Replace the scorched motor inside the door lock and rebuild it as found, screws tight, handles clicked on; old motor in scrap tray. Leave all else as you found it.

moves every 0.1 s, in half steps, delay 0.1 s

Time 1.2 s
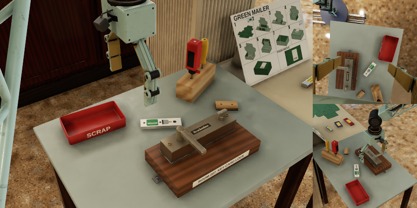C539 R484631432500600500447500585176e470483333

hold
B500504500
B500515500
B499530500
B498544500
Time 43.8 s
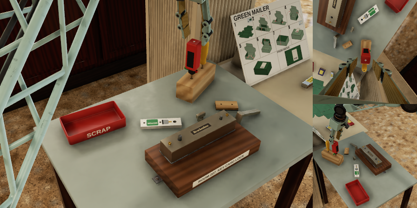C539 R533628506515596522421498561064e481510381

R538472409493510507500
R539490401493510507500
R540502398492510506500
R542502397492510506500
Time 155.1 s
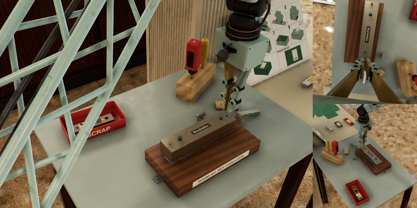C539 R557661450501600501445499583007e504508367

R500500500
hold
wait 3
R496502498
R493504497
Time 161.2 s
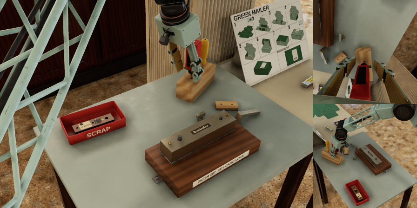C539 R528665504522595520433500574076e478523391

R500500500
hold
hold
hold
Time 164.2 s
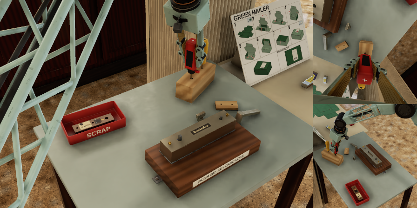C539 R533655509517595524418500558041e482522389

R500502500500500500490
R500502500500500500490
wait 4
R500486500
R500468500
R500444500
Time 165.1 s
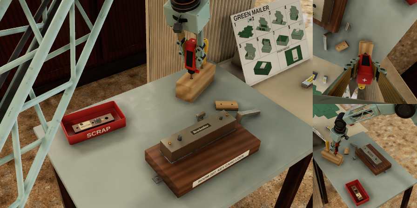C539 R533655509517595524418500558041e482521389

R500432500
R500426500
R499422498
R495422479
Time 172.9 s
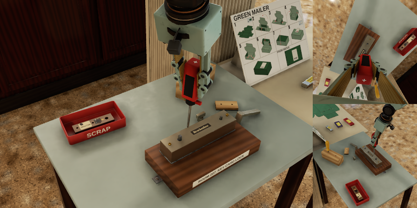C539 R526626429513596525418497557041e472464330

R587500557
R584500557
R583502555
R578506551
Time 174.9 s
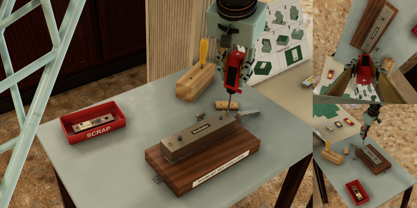C539 R556633448517595527418499557041e491481347

hold
hold
R499514498
hold
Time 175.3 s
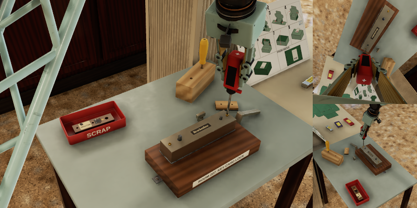C539 R555633448517595526418499557041e491481347

R500514500
hold
hold
R499514498
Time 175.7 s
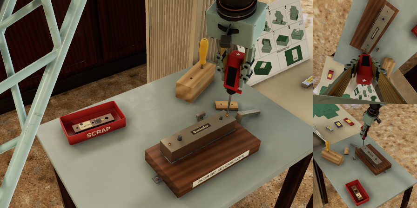C539 R556633448517595526418499557041e491481347

hold
hold
hold
R498514501
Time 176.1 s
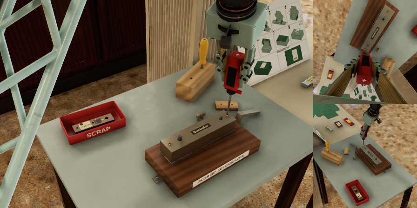C539 R556633448517595527418498557041e491481347

hold
hold
R500514500
hold
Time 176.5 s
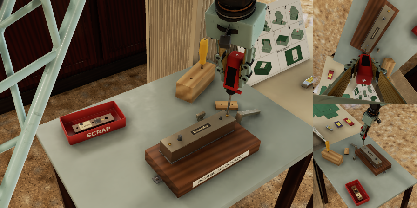C539 R555634448517595526418499557041e491482347

hold
hold
hold
R500514500
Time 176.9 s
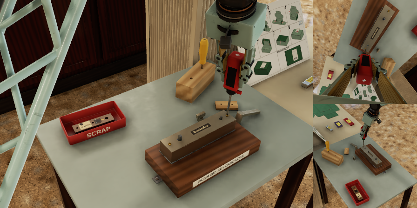C539 R555634448517595526418499557041e491482347

hold
hold
hold
hold
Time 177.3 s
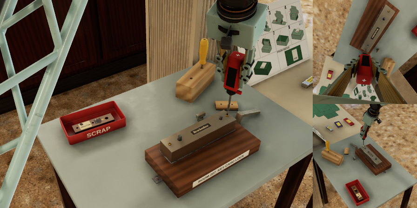C539 R556634448517595527417499556041e491482347

hold
hold
R499512498
hold
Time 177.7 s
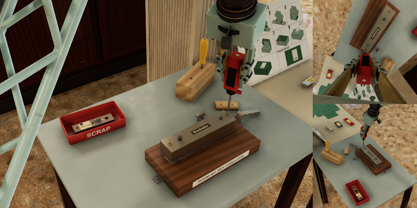C539 R556634448516595527417499556041e491482347

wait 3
R500512500
hold
hold
R500492500
R496472505
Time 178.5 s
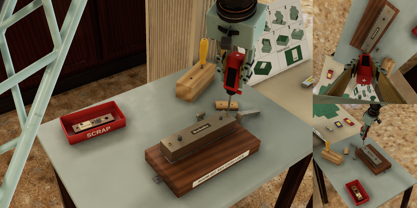C539 R556634448517595527417499556041e491482347

R487458531
R475448563
R465448594
R465488594
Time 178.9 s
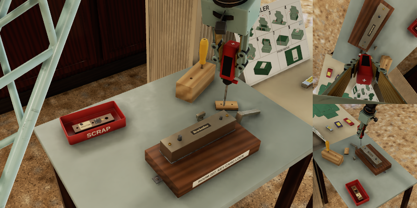C539 R552627457517595525418499557041e489482349

R465506598
R461498596
R464494597
R462500598
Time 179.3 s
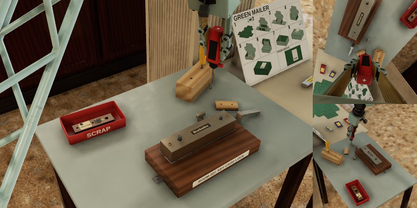C539 R544627477516595525418499557041e485490361

R463500595
R463500595
R465512591
R469526583
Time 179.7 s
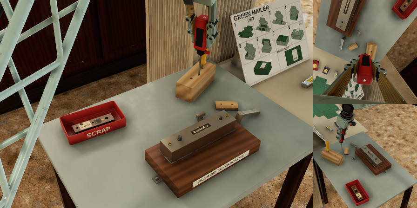C539 R537628497516596525418499557041e482501373

R479542558
R489546529
R497530509
R498512501503500501500
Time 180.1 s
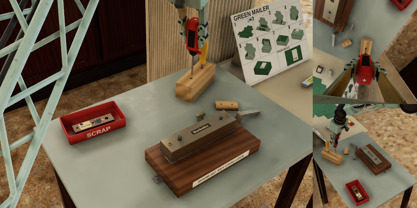C539 R533636508517595526418499557041e480512383

hold
hold
hold
R502504499
R502510499
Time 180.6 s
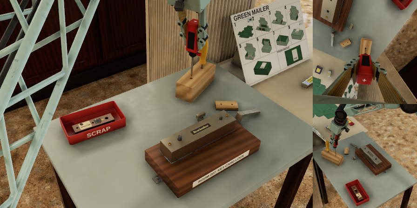C539 R533637508517595526418498557041e480512383

R500518500
R499522498
R499530498
R500540500
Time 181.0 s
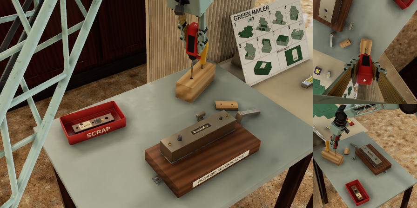C539 R533641508517595526418498557041e481514384

R500548500
R500550500
R499542498
R499532498
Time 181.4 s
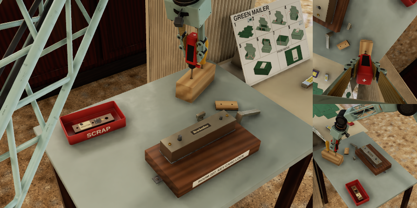C539 R533651508517595526418498557041e482518386

R499514498
hold
hold
hold
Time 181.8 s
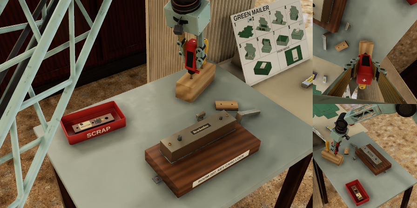C539 R533655508517595527418498557041e482520387

hold
R500500500500500500523
hold
hold
hold
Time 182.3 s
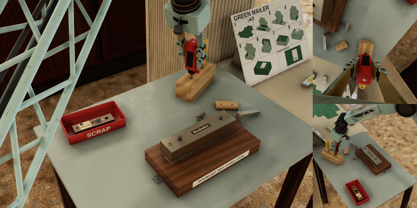C539 R533655508517595527418498557049e482520387

hold
hold
R500488500
R500464500
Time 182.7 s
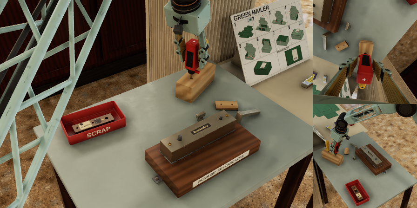C539 R533655508517595527418498557064e482520387

R499436498
R499416498
R500410500
R501412502
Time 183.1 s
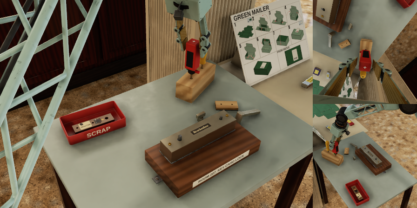C539 R533641508517595527418498557064e481514384

R500434500
R500470500
hold
hold
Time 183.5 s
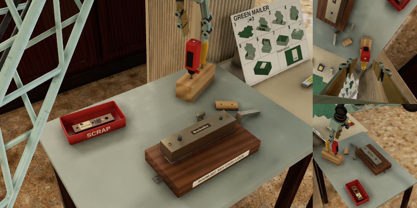C539 R533630508517595527418498557064e480509381

R500500500
R500496500500502500468
R500494500
R502488482498502501500
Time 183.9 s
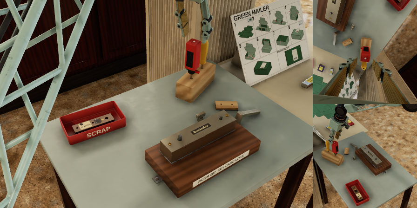C539 R533629508517595526419498558061e480509381

R509480448496506505500
R513478419493510507500
R516488402491512508500
R515500398490512509500
